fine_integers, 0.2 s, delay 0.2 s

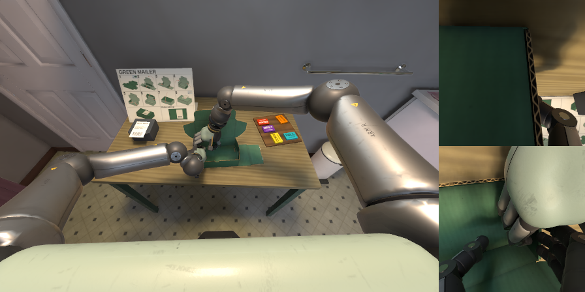R 557 59 870, 2 34 -94, -1 94 34, 67, tips 0 -42 145, 23 43 147, 0 43 147, -23 42 147. L 558 102 835, 74 7 -67, -2 100 8, 4, tips 0 15 143, 23 -9 144, 0 -6 145, -23 -5 145. Base. Camera 124 -2 1460, 60 -2 -80, -3 -100 0
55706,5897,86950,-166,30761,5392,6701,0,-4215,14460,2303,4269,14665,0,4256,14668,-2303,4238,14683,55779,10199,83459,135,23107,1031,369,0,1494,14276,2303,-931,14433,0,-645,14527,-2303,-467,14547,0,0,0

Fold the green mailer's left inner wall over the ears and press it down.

55573,5444,84978,-12,30970,4422,5177,0,-4261,14461,2303,3240,14667,0,3327,14669,-2303,3338,14683,55572,9885,83407,245,22785,1152,0,0,-305,13476,2303,-831,14433,0,356,14128,-2303,737,14049,5,4,1
